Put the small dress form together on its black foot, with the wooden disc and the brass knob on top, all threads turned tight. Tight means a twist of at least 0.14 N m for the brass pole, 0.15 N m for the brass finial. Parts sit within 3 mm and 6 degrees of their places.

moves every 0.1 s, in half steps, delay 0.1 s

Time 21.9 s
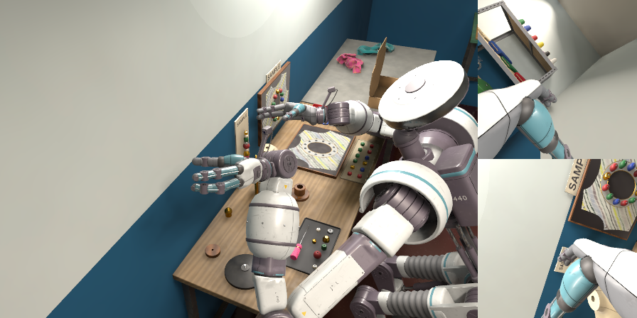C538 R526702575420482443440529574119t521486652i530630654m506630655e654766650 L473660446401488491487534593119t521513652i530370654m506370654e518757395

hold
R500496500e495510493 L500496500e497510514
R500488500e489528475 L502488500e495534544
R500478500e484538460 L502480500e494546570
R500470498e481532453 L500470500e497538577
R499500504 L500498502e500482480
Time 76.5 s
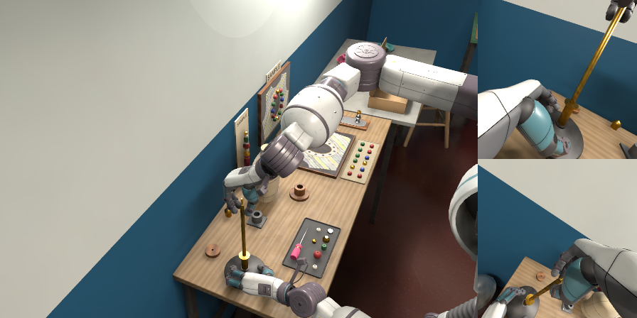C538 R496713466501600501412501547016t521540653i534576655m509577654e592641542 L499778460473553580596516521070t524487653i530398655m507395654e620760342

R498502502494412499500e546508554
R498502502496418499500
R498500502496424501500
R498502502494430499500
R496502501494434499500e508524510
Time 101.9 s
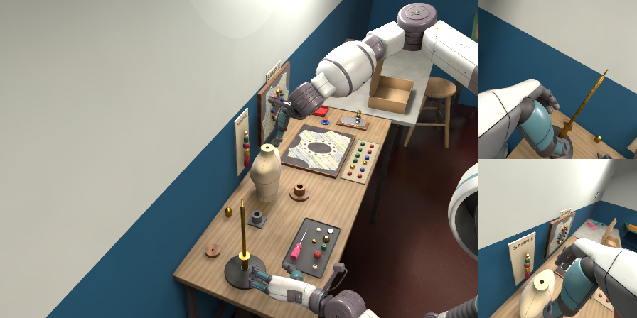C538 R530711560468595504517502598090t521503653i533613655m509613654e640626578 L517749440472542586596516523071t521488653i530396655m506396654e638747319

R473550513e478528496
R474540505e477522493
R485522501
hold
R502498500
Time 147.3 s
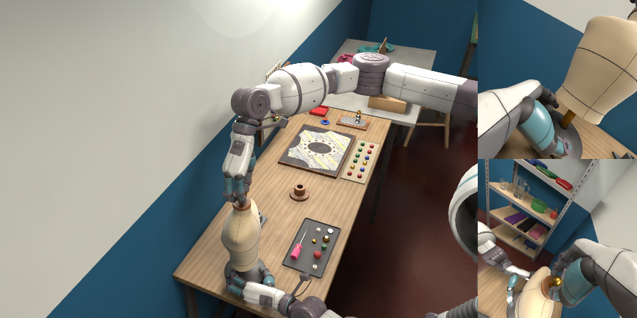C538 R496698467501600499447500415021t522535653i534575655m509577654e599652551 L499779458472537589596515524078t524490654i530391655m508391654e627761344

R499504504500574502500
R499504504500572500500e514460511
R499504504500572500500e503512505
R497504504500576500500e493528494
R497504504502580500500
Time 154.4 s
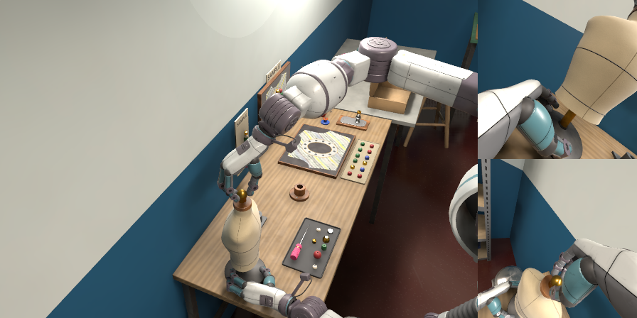C538 R497698467501600497401501484021t521536653i534577655m509577654e603642555 L499779458472537589596515524080t524492654i530391655m508391655e628761345

R498506502502590500500e454480446
R497504504502592500500
R497504504504592499500
R495504503504592499500e443494419
R496504501504592499500e446484415
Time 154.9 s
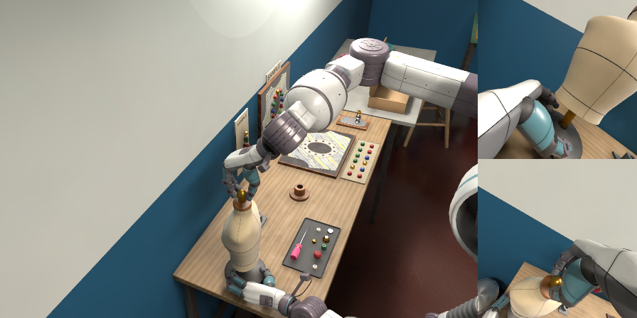C538 R497698467500600497420502560021t522535653i534577655m509576654e592638541 L499779458472537589596515524080t524492654i530391655m508391655e628761345

R497504504504592499500e449472412
R497502504503592496500e453486413
R497502504503592496500e458498416
R495502503503590496500e464488415
R497502504505590497500t503517495m500496498e471458412
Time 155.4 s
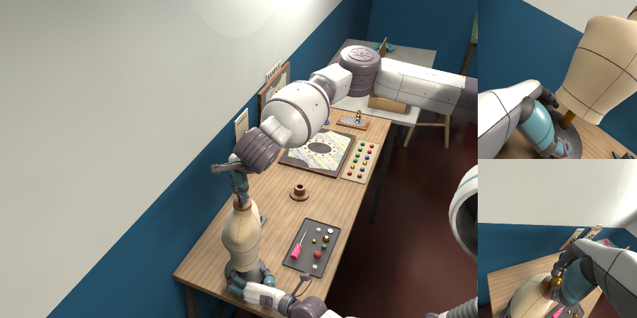C538 R497698467500600497491503600021t521535653i534576655m509576654e580636521 L499779458472537589596515524081t524492654i530391655m507391655e628761345

R497502504504584499500e478448418
R497500504502574498500t503516496i499493498e483458431
R497500505500558498500t502507499i499497499m500498500e488474449
R497500505500542498500t500499500i500499500m500499500e493484464
R497500505500518500500i500501500m500500499
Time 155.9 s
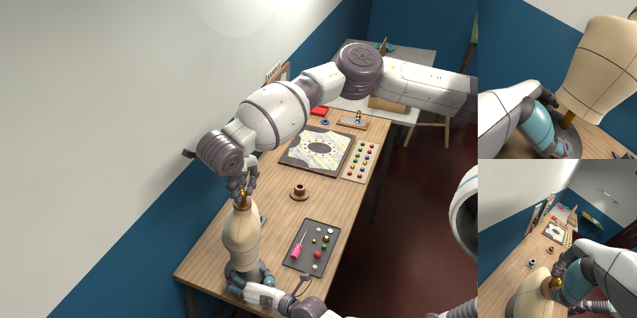C538 R497699467500600498557501582021t520535653i534576655m509577654e574626503 L499779458472537589596515524081t524492654i530391655m507391655e628761345

R497502504500492500500t501500500m500501500e501502504
R497502504500468498500t501500500i500502500m500501500e505512524
R498502502500450498500t501500500i500502500m500502500
R500504502500434500500t501496500i500506500m500506500e514506552
R500500500498420502500t501494500i500509500m500508501
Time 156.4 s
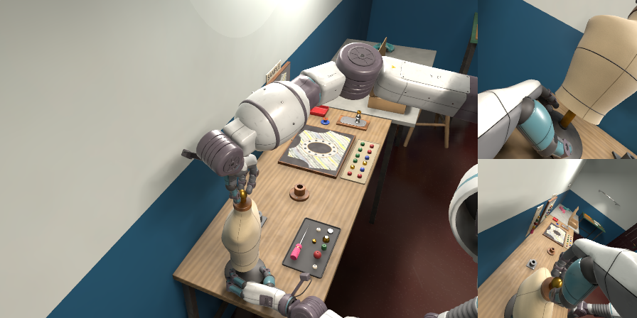C538 R496699468501600499546501589026t520531653i534578655m509578654e575626505 L499779458472537589596515524081t524492654i530391655m508391655e628761344

R500504500498412500500e529510577
R500500500500408500500t501500500 Lm498500500
R500504500498408500500t501503500e537522587
R498500500498410502500
R500504502498410502500
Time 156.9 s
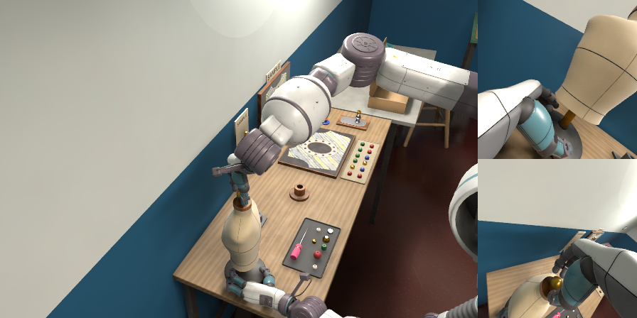C538 R496698467501600499470501595038t521528653i534586655m509586655e582627523 L499779458472537589596515524081t524492654i530391655m507391655e627761345

R500500502498410502500
R500504500498408500500
R500504500496408499500e555514579
R498502500496410499500
R498500502496410501500e550522563
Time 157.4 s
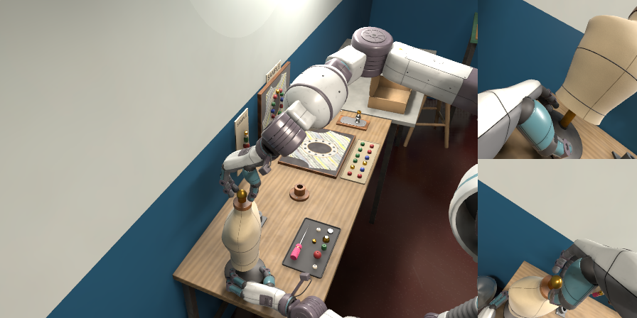C538 R497699467501600500410501543037t522529653i534586655m509586655e594630544 L499779458472537589596515524081t524492654i530391655m508391655e627761345

R500504500496412501500
R500502500496418499500
R498502500496424499500e521532527
R496500499496426499500
R496502499496428499500 Lt497500500
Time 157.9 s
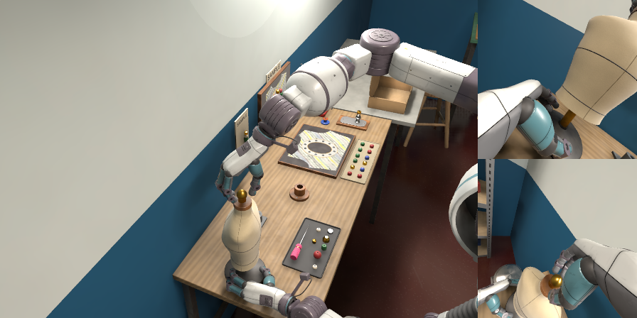C538 R497699467500600500405500468037t522529653i534586655m509586655e603636555 L499779458472537589596515524081t524492654i530391655m508391655e627761345

R498500500496430499500
R498500498496428499500
R496500497496426497500
R496502499498420498500 Lt497499500i500501500
R496500497498418498500t500503500i500497500m500498500
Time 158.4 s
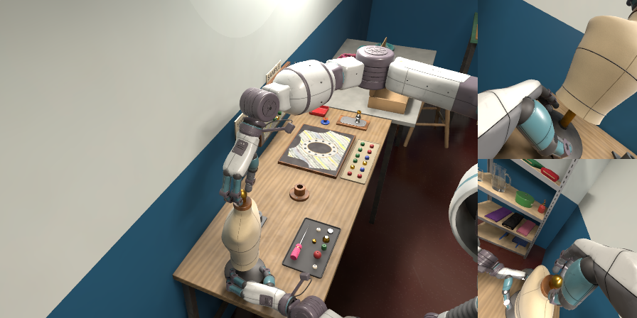C538 R497698468500600499444499417037t522529653i534586655m509586655e601650553 L499779458472537589596515524080t524492654i530391655m508391655e628761345

R498500498498424498500t500506500i500494500m500495500
R498500498498432498500i500494500m500494500
R498500498498448498500t500505500i500494500m500494500
R498500498500466498500t500505500i500494500m500494500
R498500500502484498500t499500500i500494500m500498500
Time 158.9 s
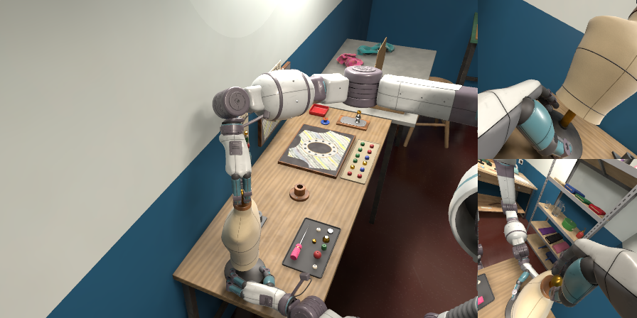C538 R497699468500600498504498400025t522535654i534580655m509580655e591658540 L499779458472537589596515524080t524492654i530392655m508391655e628761345

Rt500504499i499498499m500498499
Rt500511497i499496498m500496498
Rt501517495i499494497m500493497
Rt501517495i499492498m500492497
Rt501517496i499491498m500491497
hold
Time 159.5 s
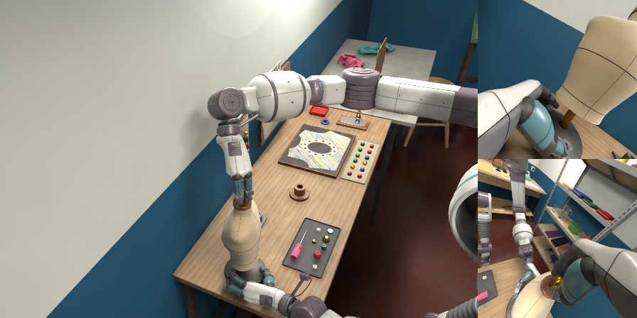C538 R496699468500600499511499401021t522537653i534578654m509578655e589657537 L499779458472537589596515524080t524491654i530392655m508390655e628761345

R496500499t501517495
Re498492500
R498500500
hold
hold
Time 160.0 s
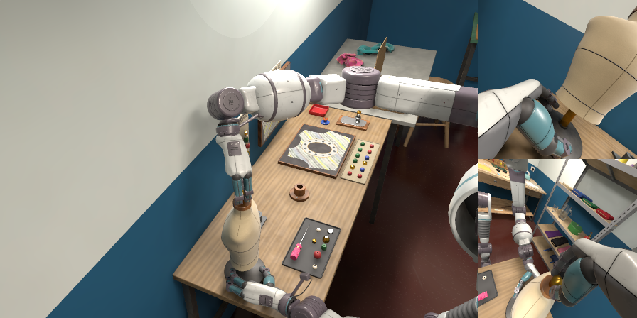C538 R496699467500600499511499401021t522537653i534577655m509578655e589656538 L499779458472537589596515524080t524491654i530392655m508390655e628761345

R498500500500510500500
R498502500500524500500
R498502500500542500500
R498502500500556500500e539492549
R498504500500572500500
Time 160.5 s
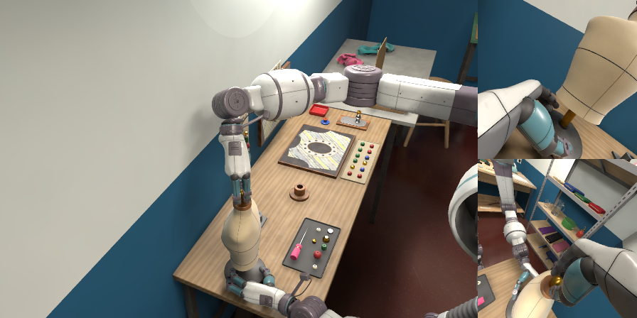C538 R496699467501600499494499400020t522536653i534576655m509578655e592657542 L499779458472537589596515524080t524491654i530392655m508390655e627761345

R498504500500584500500e551454561
R498504502500582502500e544436552
R498504502500574502500
R498504502500570500500
R498506502500568500500
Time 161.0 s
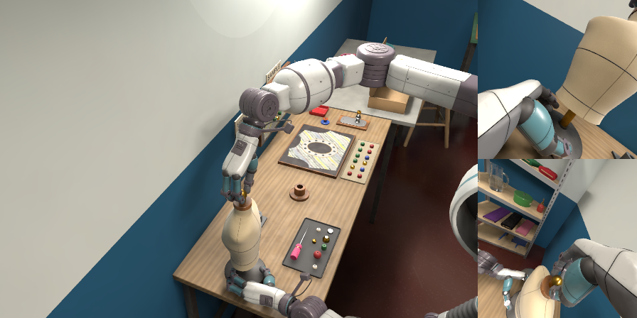C538 R496698467501600499432500426020t522536653i534576655m509577655e602644554 L499779458472537589596515524080t524492654i530392655m507390655e627761345

R496504501500568500500e505492505
R496504501500572500500e496528499
R495504503502576500500
R495504503502580500500
R495504503502586500500
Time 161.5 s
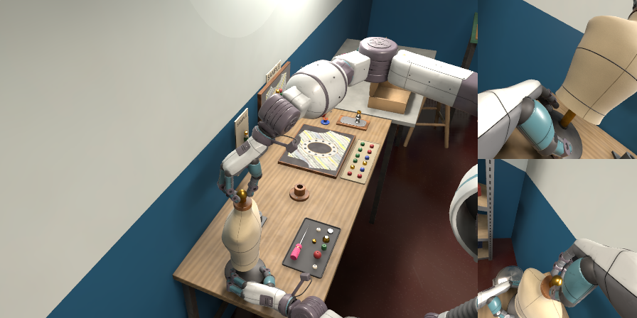C538 R497698467501600498402500482020t522536653i534576655m509577655e603642555 L499779458472537589596515524080t524491654i530392655m508390655e627761344

R495502503502590500500
R495502503504592499500t502518495m499493497e448480436
R495502503504592499500
R495502503504592499500e445490421
R497500504503592496500e445490417
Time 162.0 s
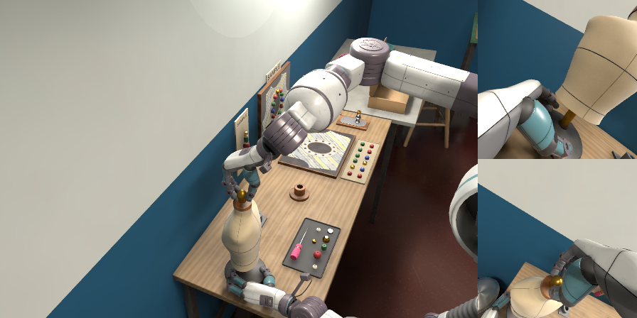C538 R496699467500600497418501558020t522536653i534576655m508577654e592638542 L499779458472537589596515524080t524492654i530392655m508391655e627761344

R497500505503592496500e449470412
R495500503503592496500e454480413
R495498503503592496500
R497500504503590496500e462498417
R499500504503590496500e471456414
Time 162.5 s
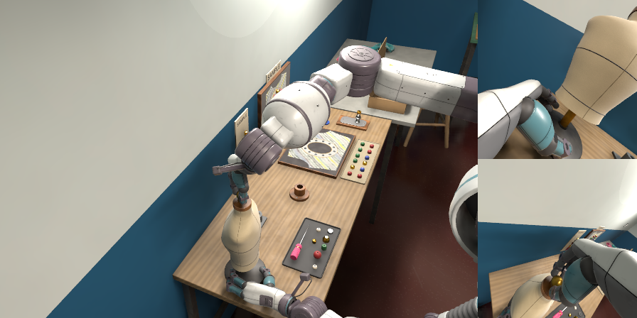C538 R496699467499600497488503599020t521536653i534576655m508577654e580637521 L499779458472537589596515524080t524492654i530392655m507391654e627761344

R497498504502586498500e476440418
R497498504500576498500e480452427
R497498505500562498500t502510498i499496499m500497499e489468445
R497498505500544498500t501501500i500499500m500499500e492480460
R499498504498522498500t501499500i500501500m500500499
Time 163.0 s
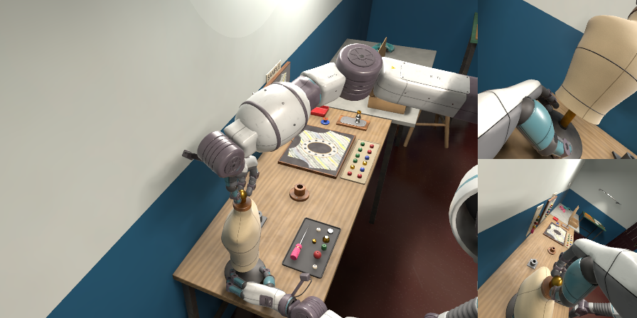C538 R496699467499600499555501583021t520535653i534576655m508577654e574627503 L499779458472537589596515524080t524492654i530392655m507390654e627761345

R499498504498498498500t501500500m500501500
R497500504498474498500t501500500i500502500e505508517
R498500500498452498500i500502500m500502500e508508532
R500502500498436498500t501498499i500505500m500505500e515506548
R500502500498422500500t501495499i500509500m500508500e520500561
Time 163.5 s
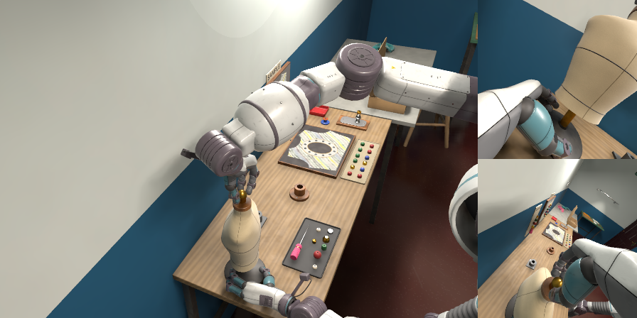C538 R496699468500600499548501588026t521532654i534577655m508578654e575627504 L499779458472537589596515524080t524492654i530392655m507390654e627761344

R500502500498412500500t501495499m501506500e526502573
R500502500498410500500t501497500m501504500e531504578
R500502500498410500500t500501500e536516585
R500500500498410502500i499501500e541520588
R500504500498408502500
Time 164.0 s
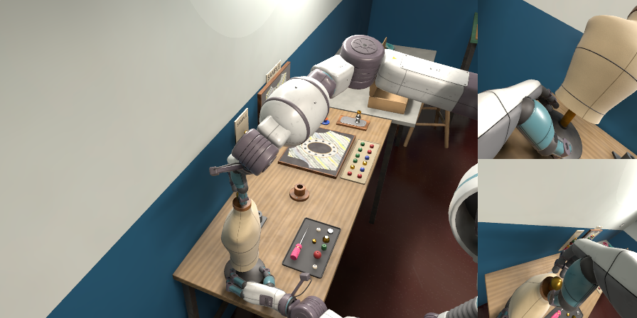C538 R496698467501600499474501596039t522527653i534586655m509587654e581628522 L499779458472537589596515524080t524491654i530392655m507390655e627761345

R500502500498408502500t500501500
R500502500498408500500e553500580
R500504500498410500500
R500502502496410499500e555514572
R500504502496408499500
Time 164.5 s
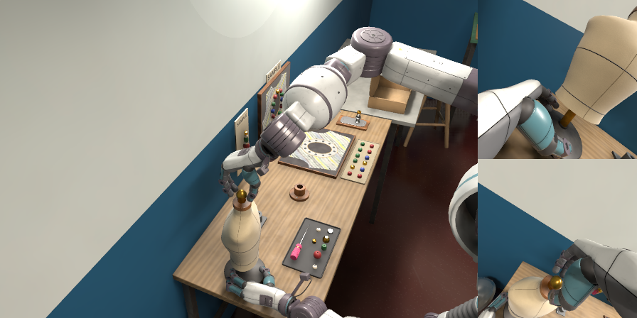C538 R496699467500600500411500546038t522529653i533587655m509587654e594630543 L499779458472537589596515524080t524491654i530392655m508390655e627761345

R500500502496410499500e546524556
R500504500496418499500
R498500498496422499500
R496500497496426499500
R496500499496428499500e506540509
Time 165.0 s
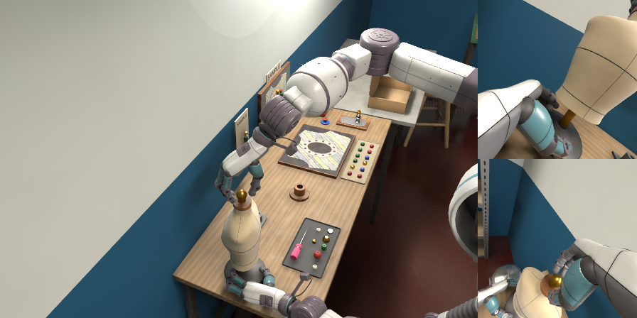C538 R497699467500600500404500471038t522529653i533587655m509587654e603636555 L499779458472537589596515524080t524491654i530392655m507390655e627761345

R498502500496428499500
R498500500496428499500
R498502498496426497500e475572474
R496500497496422497500
R496500497496418497500i500499500m500499500
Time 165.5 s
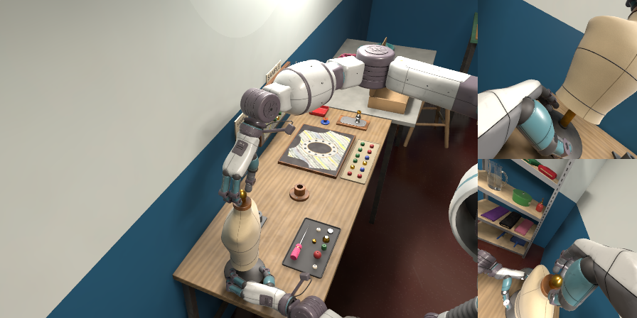C538 R496699468499600500442499419038t522529653i533587655m509587654e601650554 L499779458472537589596515524080t524491654i530392655m507390655e627761345

R496498497498422498500t500504500i500495500m500496500
R496500497498430498500i500495500m500495500e451508439
R498500498500446498500t500504500i500495500m500495500
R498498498500462498500t500503500i500494500m500495500
R498498498500478498500t500503500i500495500m500495500
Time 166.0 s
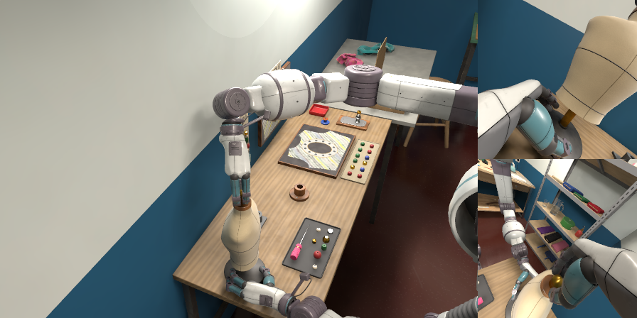C538 R496699468500600498501498400029t522533653i533582655m509582654e591657540 L499779458472537589596515524080t524491654i530392655m508390655e628761345

Rt499503500i500494500m500495500
Rt499499500i500500499m500495500
Rt500504499i500497499m500498499
Rt501511497i499494498m500496497
R500502502500510500500t501515496i499493498m500495497
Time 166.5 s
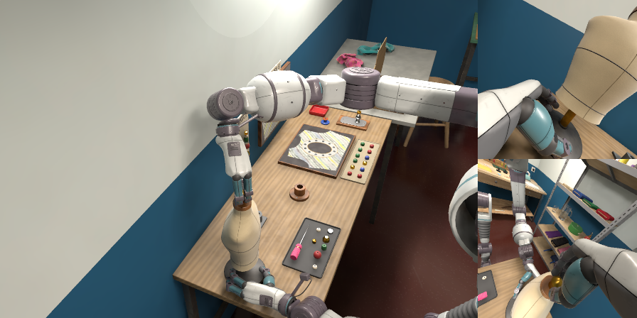C538 R496699467500600499511499401023t522534653i534577655m509578655e588657537 L499779458472537589596515524080t524491654i530392655m508390655e628761345

R500502502500520500500t500511498i499494499m500496498
R499500504500538500500t501510498e527496538
R500502502500554500500t502511497i499494498m499494498
R500502502500570500500t502514497i499493498m499493498
R500502502500582500500t502514496i499492497m499492497e551460561
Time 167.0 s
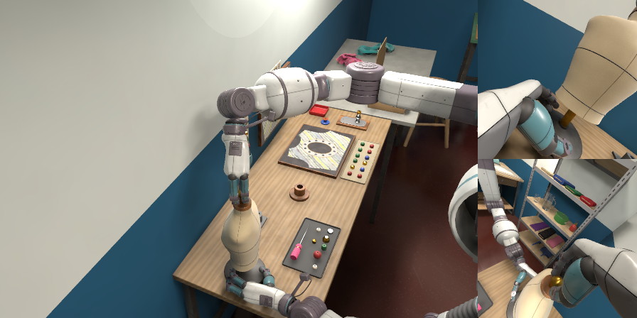C538 R496699467501600499479499402021t521536653i534577655m509578654e593656544 L499779458472537589596515524080t524491654i530392655m508390655e627761345

R499504504500584502500e548434555
R499504504500578502500
R499504504500572502500
R499504504500568502500
R499504504500568500500e509482508
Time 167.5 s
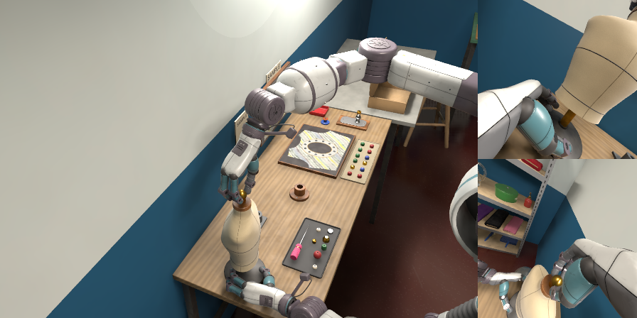C538 R496698467501600499421500438021t521536652i534577654m508577654e603642555 L499779458472536589596515524080t524491654i530392655m507390655e627761345

R497504504500570500500e498522500
R497502504502576500500
R497502504502580500500
R497502504502586500500
R497502504504590501500
